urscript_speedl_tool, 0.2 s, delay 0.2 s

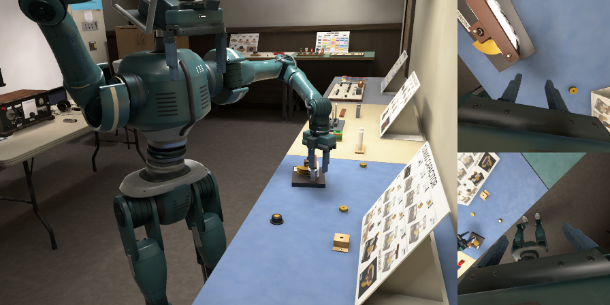R -68 121 847, 0 100 0, -76 0 -65, 110. L 287 532 1301, 0 100 -1, 62 -1 -79, 48. Base. Camera 631, -1 34 94, 100 4 0

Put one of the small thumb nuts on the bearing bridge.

speedl(in_tool([0.000, 0.000, 0.000, 0.00, 0.00, 0.00]), a=5) # right
rq_move(0) # right
speedl(in_tool([-0.128, 0.169, 0.088, 0.00, 0.02, -1.43]), a=5) # left
rq_move(144) # left
set_base([0.000, 0.000, 0.00])
